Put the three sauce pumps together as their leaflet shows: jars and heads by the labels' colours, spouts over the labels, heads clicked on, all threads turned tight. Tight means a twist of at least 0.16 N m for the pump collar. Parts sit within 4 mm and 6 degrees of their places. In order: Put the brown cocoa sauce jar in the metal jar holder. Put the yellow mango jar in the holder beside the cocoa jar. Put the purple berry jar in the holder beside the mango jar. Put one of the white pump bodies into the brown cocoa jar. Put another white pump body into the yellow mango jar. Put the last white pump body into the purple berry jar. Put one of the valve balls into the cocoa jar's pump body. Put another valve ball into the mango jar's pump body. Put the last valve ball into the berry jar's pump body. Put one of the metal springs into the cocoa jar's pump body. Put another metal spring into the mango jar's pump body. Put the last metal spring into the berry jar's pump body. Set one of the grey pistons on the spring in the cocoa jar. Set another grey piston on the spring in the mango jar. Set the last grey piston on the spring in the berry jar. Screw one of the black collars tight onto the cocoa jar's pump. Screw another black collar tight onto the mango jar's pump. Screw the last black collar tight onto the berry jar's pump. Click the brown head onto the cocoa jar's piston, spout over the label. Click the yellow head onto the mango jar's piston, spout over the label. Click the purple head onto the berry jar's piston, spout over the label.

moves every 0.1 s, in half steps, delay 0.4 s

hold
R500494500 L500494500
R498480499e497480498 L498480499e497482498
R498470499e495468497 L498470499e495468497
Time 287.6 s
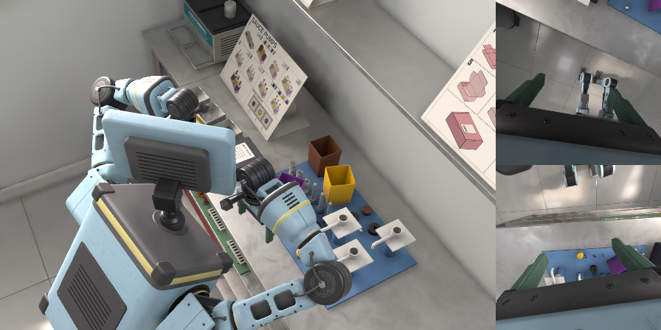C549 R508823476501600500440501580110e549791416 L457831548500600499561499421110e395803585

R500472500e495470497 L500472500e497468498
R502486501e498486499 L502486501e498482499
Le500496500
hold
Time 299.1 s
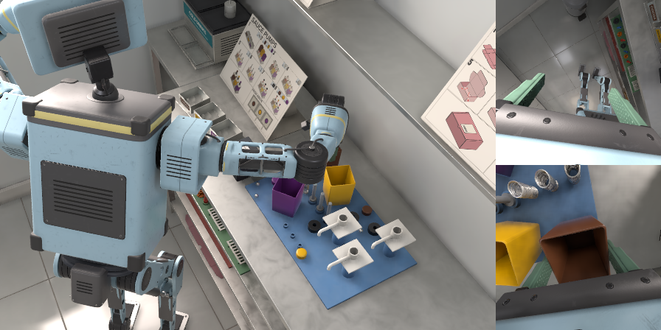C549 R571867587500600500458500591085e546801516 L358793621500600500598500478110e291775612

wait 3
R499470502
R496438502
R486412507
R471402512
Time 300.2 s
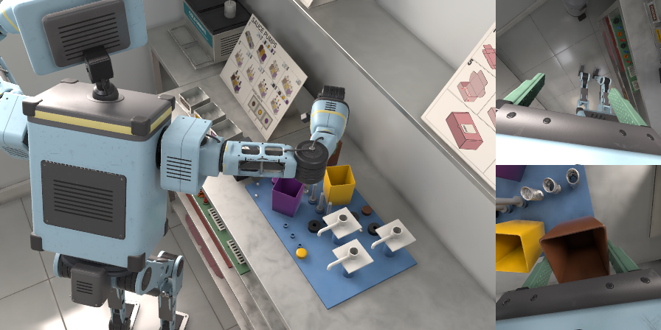C549 R570856588500600500458500591084e546799515 L359793621500600500598500478110e291775612

R404464544499496502500
R401474547500496500500
R400486549500496500500
R401492552502496501500
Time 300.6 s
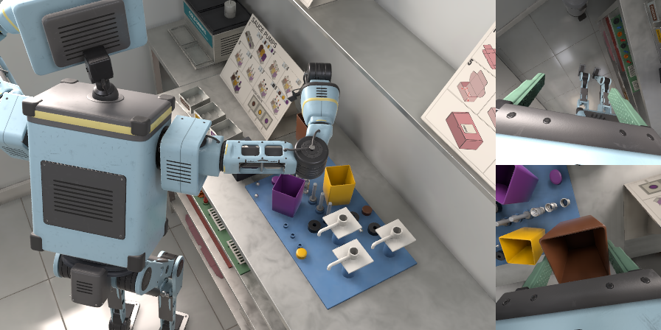C549 R556838593501600500457500590084e546798518 L358793621500600500598500478110e291775612

R403498556501496503500
R405502557499496502500
R405506560500496500500
R405510560500496500500e472502582
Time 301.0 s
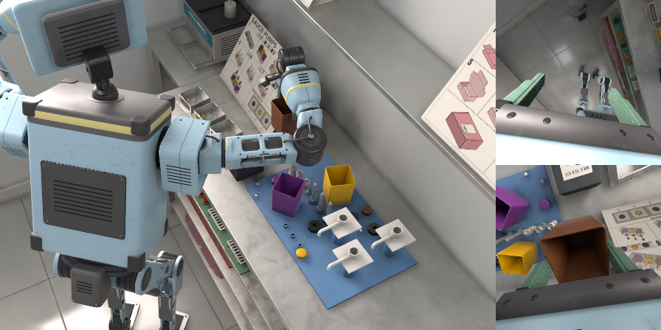C549 R534832603501600500454501589084e546797530 L358793621500600500598500478110e291775612

R409512562502496501500e465500585
R409512565502494501500e459502583
R413512567
R413512570501496498500
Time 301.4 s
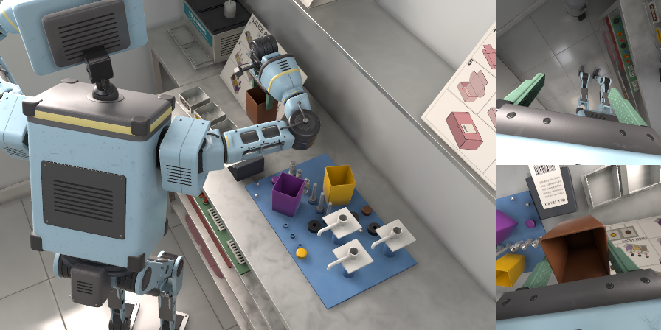C549 R513832615500600500452501588084e542799548 L359793621500600500598500478110e291775612

R415514571501496498500
R416512572502496501500
R418512573502496501500
R420514577503496499500
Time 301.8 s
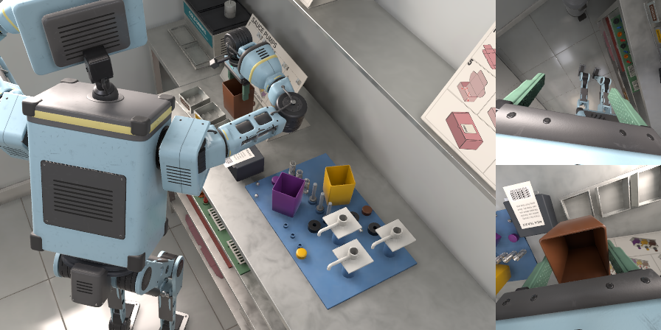C549 R493835629500600500449500586084e532799566 L359793621500600500598500478110e291775612

R422516578503496499500
R425520577500496500500
R429528578500496500500
R437536573503496499500
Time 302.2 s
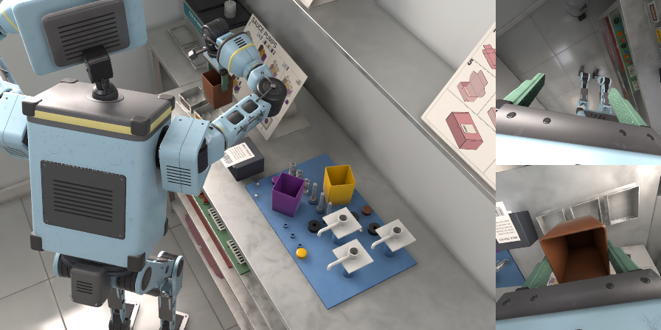C549 R475838645500600499446501584084e517800584 L358793621500600500598500478110e291775612

R457542551503496499500
R478540529
R494526513
hold
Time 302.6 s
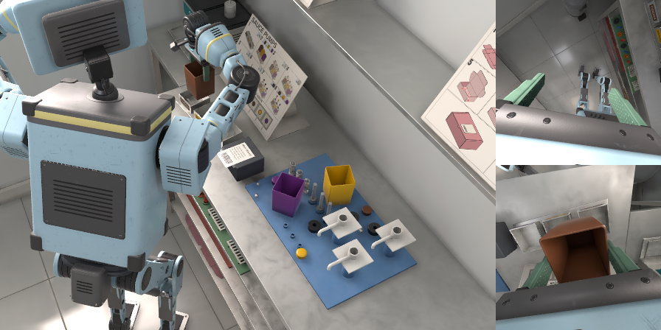C549 R458843662500600499444501583084e496800597 L358793621500600500598500478110e291775612

hold
hold
R503512499
R503526499502500501500
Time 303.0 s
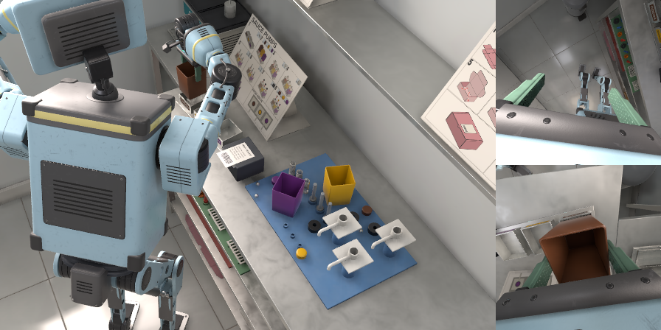C549 R451851669500600500443500582084e484803601 L358793621500600500598500478110e291775612

R503534499
R501536498
R500540500
R500544500
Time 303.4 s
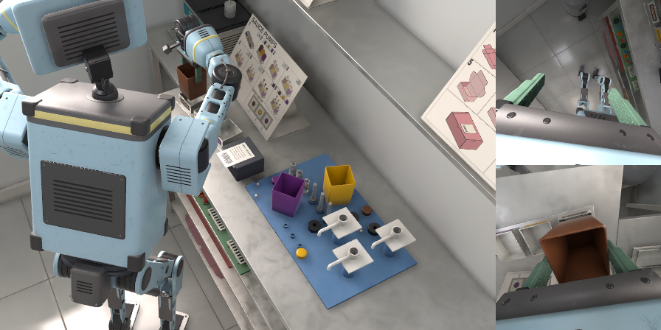C549 R451853669500600500443500582084e485803601 L358793621500600500598500478110e291775612

R500540500
R500532500
R498518499
hold
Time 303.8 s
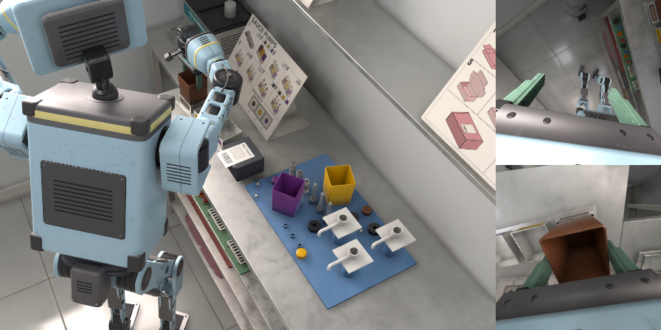C549 R451862669500600501443499582084e485807600 L358793621500600500598500478110e291775612

hold
R500502500500500500512
hold
hold
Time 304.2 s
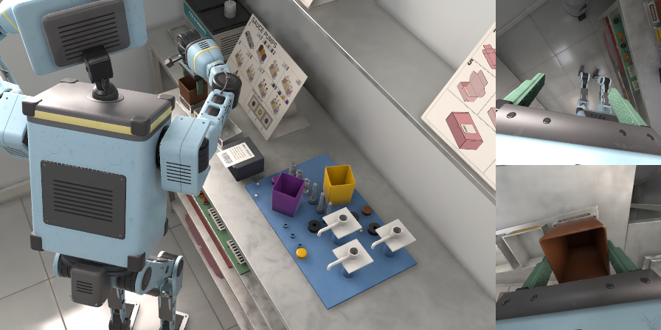C549 R452867669500600501443499582084e485811600 L358793621500600500598500478110e291775612

hold
hold
hold
R500472500
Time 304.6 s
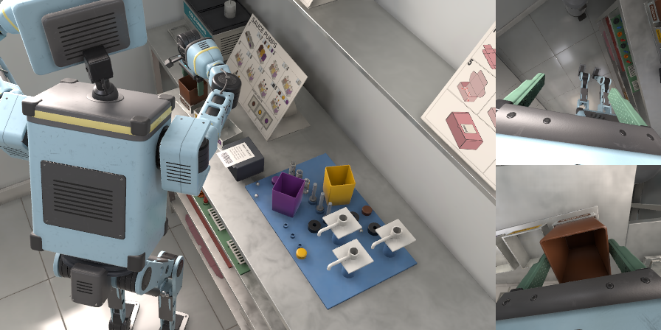C549 R452867669500600501443500582096e484811600 L358793621500600500598500478110e291775612

R500444500
R507426493
R518428483500502500500
R539436466500506500500
R560450446500506500500
R575466434499508502500
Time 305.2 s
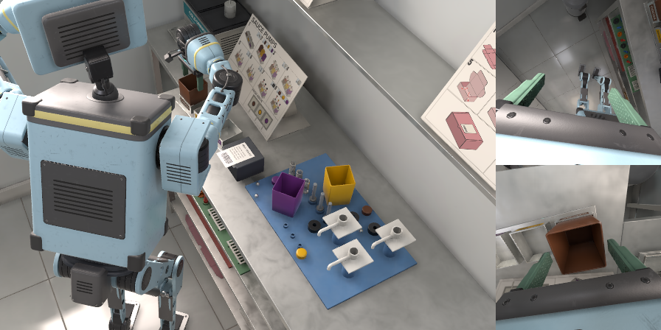C549 R451859669500600501443499582096e485808600 L358793621500600500598500478110e291775612

R579478428497510501510
R581490424497510501500
R582496423497508501500
R584500424497508501500
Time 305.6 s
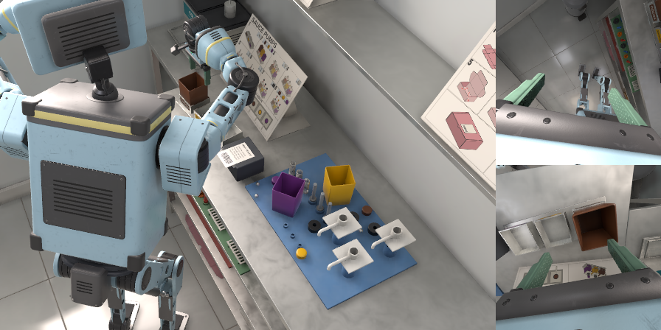C549 R462846660500600502446499584096e498802596 L358793621500600500598500478110e291775612

R583502425500510500500
R581504424500510500500
R581504424497510501500
R583504425497510501500
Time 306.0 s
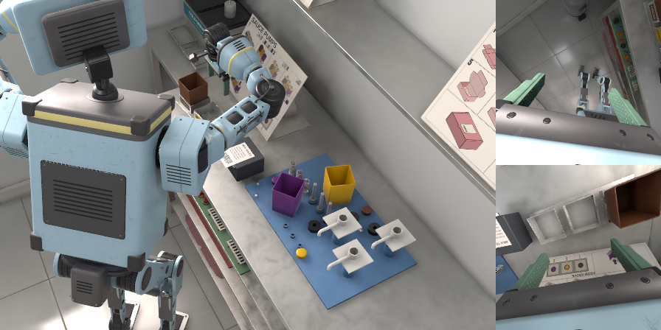C549 R480844644500600501452499588106e518803582 L358793621500600500598500478110e291775612

R583502425497508501500
R581502424497508501500
R581502424500510500500
R583502425500510500500
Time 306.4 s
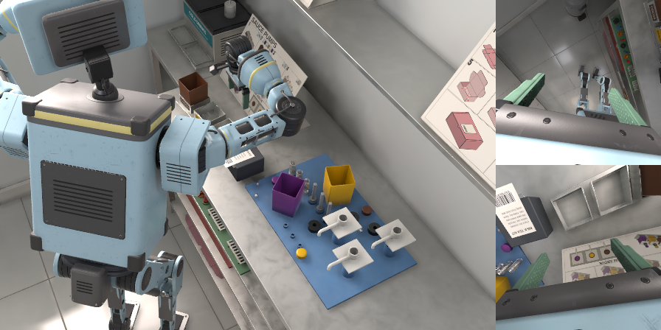C549 R498844628500600501459499591106e534804564 L358793621500600500598500478110e291775612

R583502425498508499500
R581500424498508499500
R581502424499510502500
R583502425499510502500
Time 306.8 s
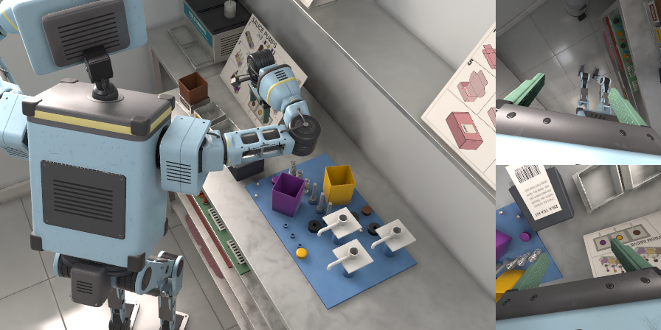C549 R516845611500600501465499594106e543803543 L358793621500600500598500478110e291775612

R583502425498510499500
R583502425498508499500
R580502426500508500500
R581502424500510500500e488486432
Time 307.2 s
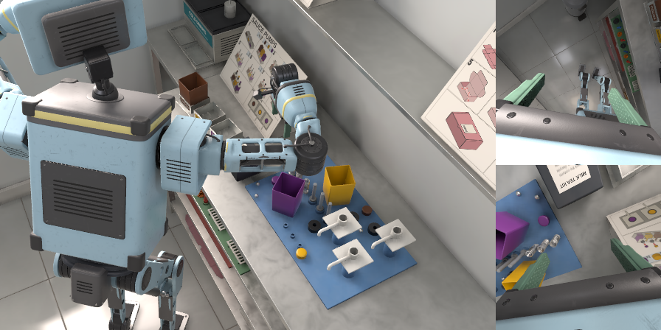C549 R534845595499600501472499596106e546800522 L358793621500600500598500478110e291775612

R581502424498510499500e485492442
R583504425498510499500
R582510427500508500500
R578520429500508500500
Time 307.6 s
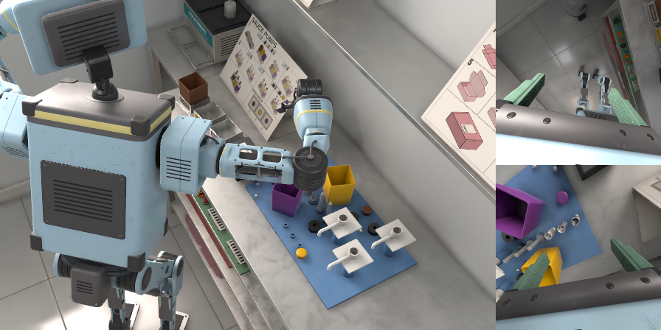C549 R552846579500600500478499598106e545795504 L358793621500600500598500478110e291775612

R570528434498508499500
R550536454498506499500
R528536473
R512524489
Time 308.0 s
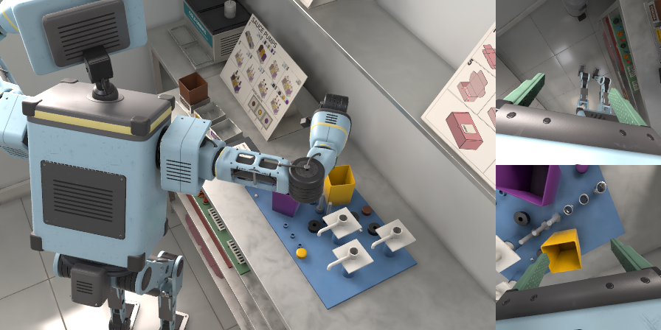C549 R571848563499600501485499599106e542793493 L358793621500600500598500478110e291775612

hold
hold
hold
R501526503501502498500
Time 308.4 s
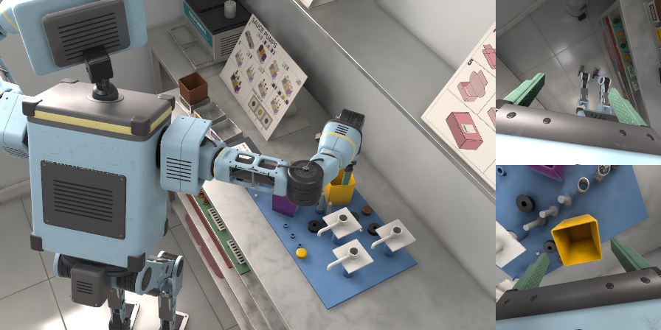C549 R580855554499600500488500599106e540792489 L359793621500600500598500478110e291775612

R501550506e503508507
R501556503e505510511
R500546500e503506507
R498526499e502504504
hold
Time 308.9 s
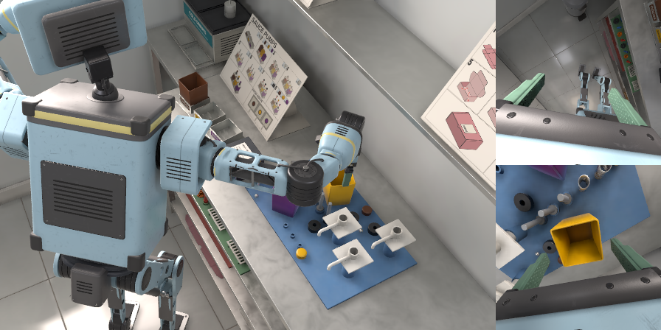C549 R580857554500600500489500599106e540792489 L358793621500600500598500478110e291775612

R500500500
R501502498500500500460
R500500500500500500460
R500500500500500500460
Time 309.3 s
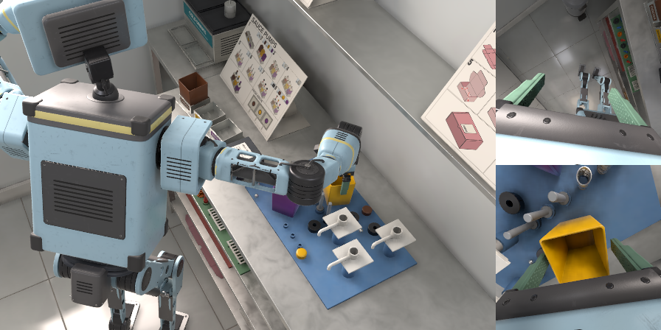C549 R580867554500600500489500599106e541793491 L359793621500600500598500478110e291775612

R500500500500500500460
R500500500500500500490
R500500500500500500490
R500500500500500500490
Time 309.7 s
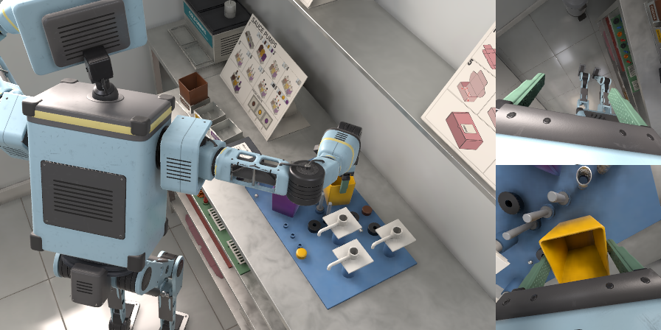C549 R580867554500600500489500599085e541793491 L358793621500600500598500478110e291775612

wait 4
R502472501
R499442504
R492418512500498500500
R483408522
R470410538500496500500
R460418550500494500500
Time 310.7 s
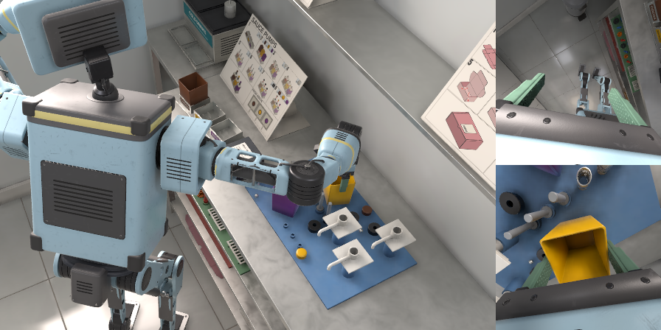C549 R580865554500600500489500599084e541793491 L359793621500600500598500478110e291775612

R450432561500492500500
R442446569500492500500
R435460572500492500500
R431470574500490500500
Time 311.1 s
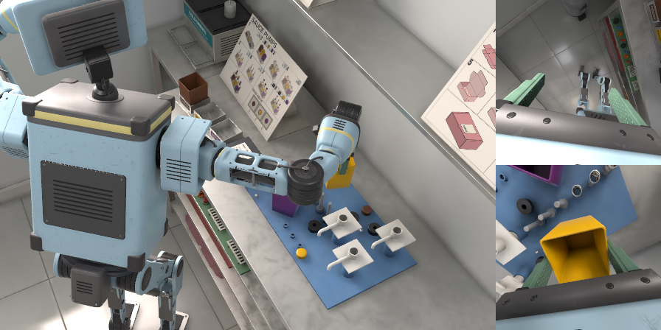C549 R577846559500600500487500599084e541792491 L358793621500600500598500478110e291775612

R429480575500490500500
R428486577502490501500
R424492575501490503500
R423496573499490502500
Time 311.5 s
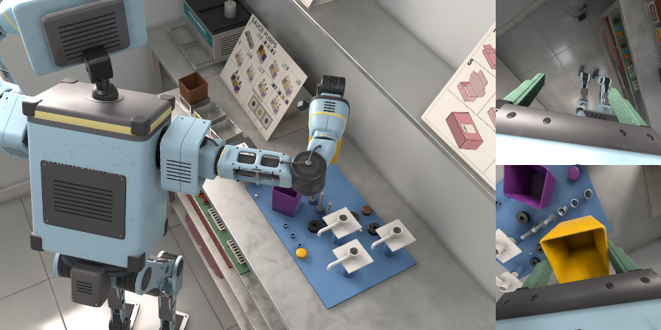C549 R564834573501600500481500598084e544794500 L358793621500600500598500478110e291775612

R421502572500488500500e502508573
R422504571502488501500e497502573
R421506568502490501500
R420508567500490500500
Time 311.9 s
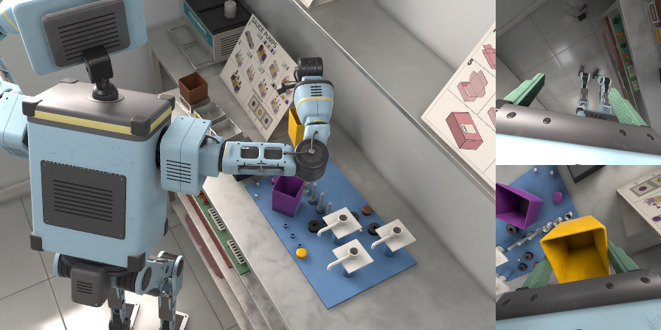C549 R548830589500600500474500596084e546797516 L358793621500600500598500478110e291775612

R418510566500490500500
R416512565500490500500
R415510563500490500500
R416510562502490501500
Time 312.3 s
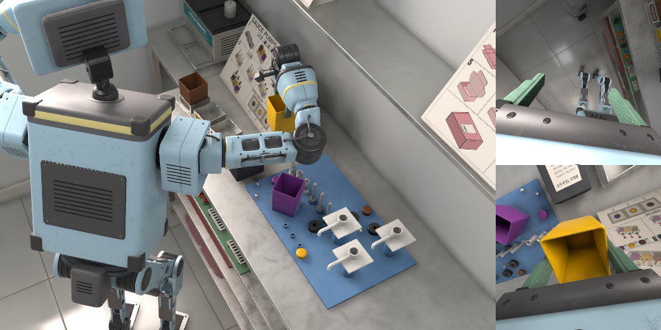C549 R530831605500600500466500594084e545799533 L358793621500600500598500478110e291775612

R414510561502490501500e466494573
R414510558500490500500e461484573
R412510557501490498500e456490574
R412518557500490500500e450502572
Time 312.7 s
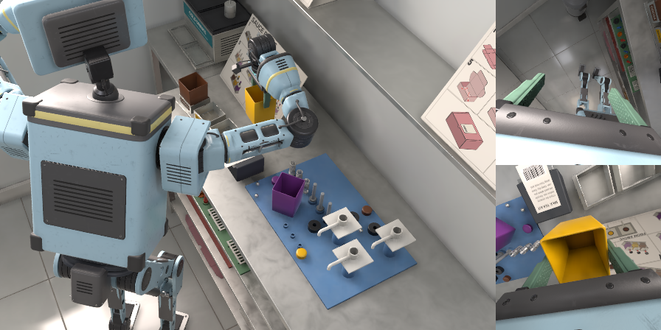C549 R512834619500600499459501591084e540801551 L359793621500600500598500478110e291775612

R413520555502490501500
R414526551502490501500
R418540544500490500500
R429548539500492500500
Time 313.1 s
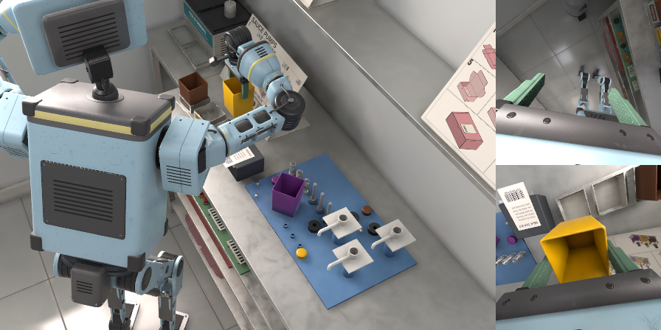C549 R493836632500600500452501588084e531800568 L358794621500600500598500478110e291775612

R455548525502494501500
R478542512
R493526503
R497508501
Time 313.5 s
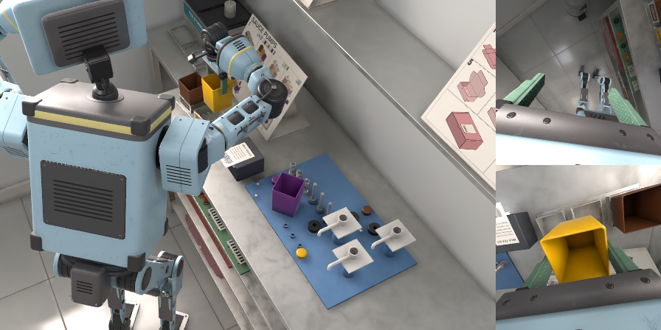C549 R474842643500600499445501584084e518802582 L358793621500600500598500478110e291775612

hold
R500498500
R501500498
R501508498501500498500
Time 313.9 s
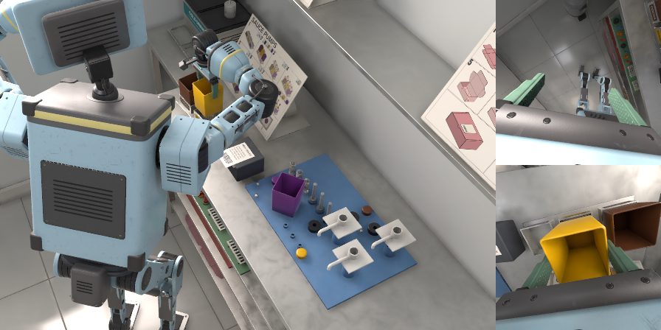C549 R467852646500600500443500582084e513806586 L359793621500600500598500478110e291775612

R501518498502500497500
R501528498
R501534498
R500542500
R500544500
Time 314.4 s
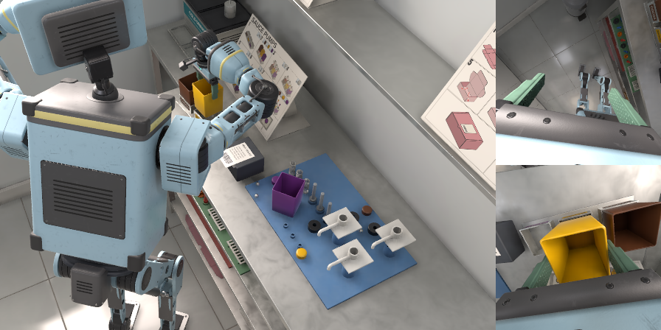C549 R467852646500600500443500582084e513807586 L358793621500600500598500478110e291775612

R498540499
R500532500
R500518500
R500506500
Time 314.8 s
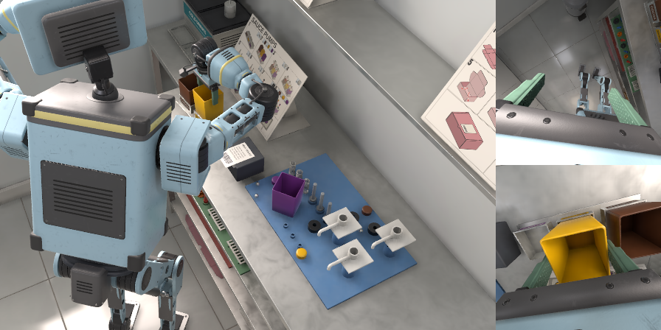C549 R467860646501600501443500582084e513810585 L358793621500600500598500478110e291775612

R500500500502500501500
hold
hold
R500502500500500500512
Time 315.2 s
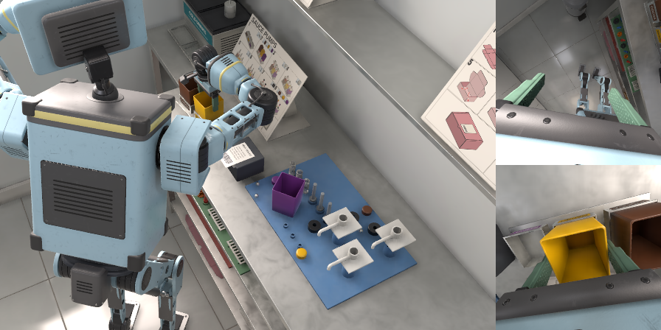C549 R467867646501600501443500582084e513813585 L358793621500600500598500478110e291775612

hold
hold
hold
hold
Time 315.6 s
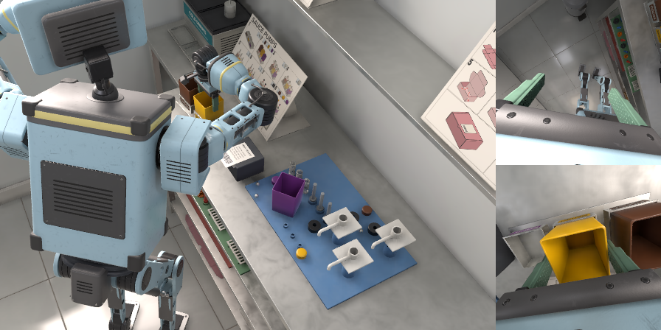C549 R467867646501600501443499582084e513813585 L358793621500600500598500478110e291775612

hold
R500472500
R501442498
R506428492500502500500
R513428480500506500500
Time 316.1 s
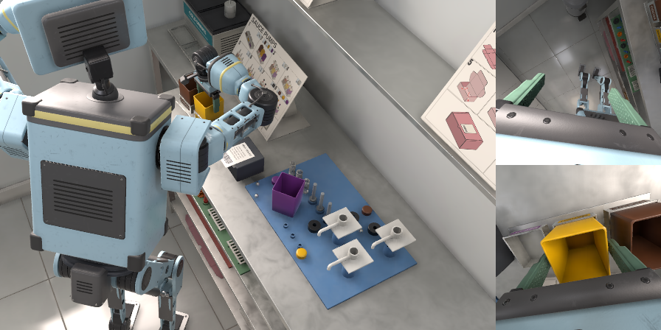C549 R467867646501600501443499582096e513813585 L358793621500600500598500478110e291775612

R529436457500514500500
R544448433500520500500
R555466417499524502500
R560480410499526502510
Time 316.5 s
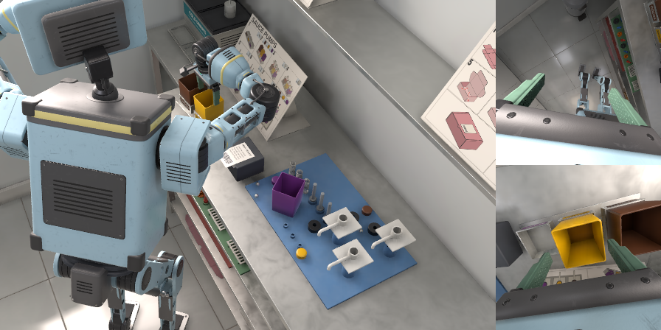C549 R468855645501600501444499583096e515809585 L358793621500600500598500478110e291775612

R562492407497526501500
R562498407497526501500
R562502407499526502500
R562502407499526502500e547486392
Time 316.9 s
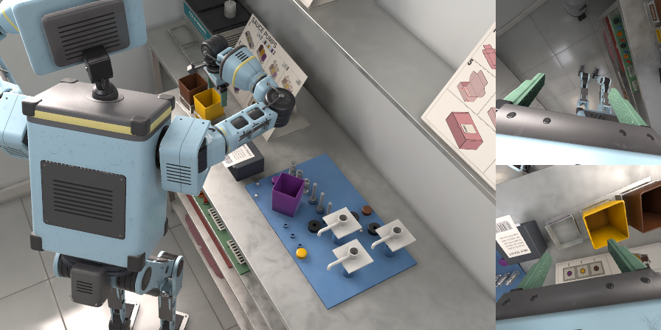C549 R478845630501600502458499591097e526805575 L358793621500600500598500478110e291775612

R562504407497526501500e539482387
R562502407497528501500
R562502407499528502500
R562506407499526502500
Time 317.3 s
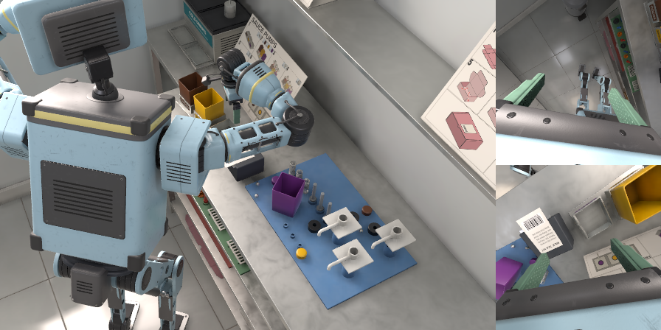C549 R492844610501600502477498597106e539804554 L358793621500600500598500478110e291775612

R561502408498526499500
R561502408498526499500
R561502408500526500500
R562502407499526502500e463476375
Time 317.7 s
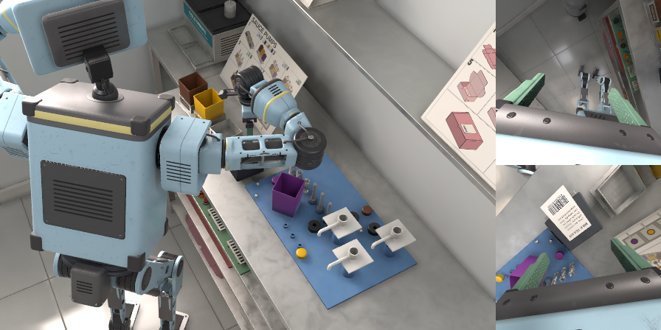C549 R506845589500600501497499600106e546800528 L358793621500600500598500478110e291775612

R561506408497526501500
R560510410500526500500
R559520412498526499500
R554528418498522499500
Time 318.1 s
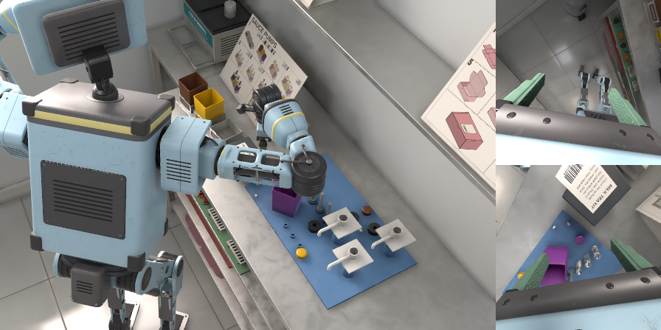C549 R520846569501600501517499599106e543794499 L358793621500600500598500478110e291775612

R538536443500516500500
R521538468500510500500e481500478
R509524487
hold
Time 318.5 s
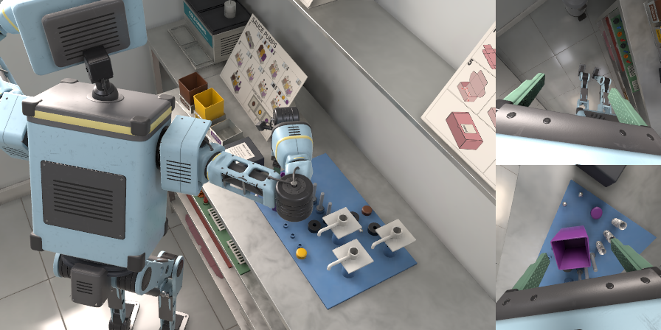C549 R533849550500600500536500593106e533789475 L358793621500600500598500478110e291775612

R500500500
hold
R500502500
R502516501500502500500
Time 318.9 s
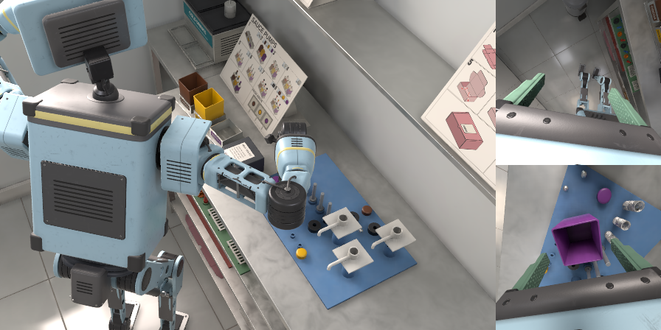C549 R537855543500600500542500591106e527788468 L359793621500600500598500478110e291775612

R503534502499504502500
R503542502
R502544501
R500538500
R500528500
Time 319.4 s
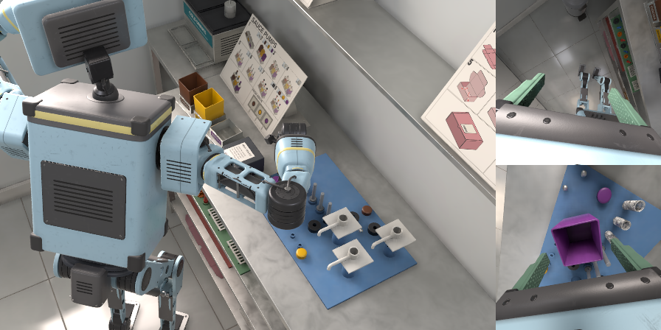C549 R537858543500600500542500591106e528788469 L358793621500600500598500478110e291775612

R500514500
hold
hold
R500500500500500500460
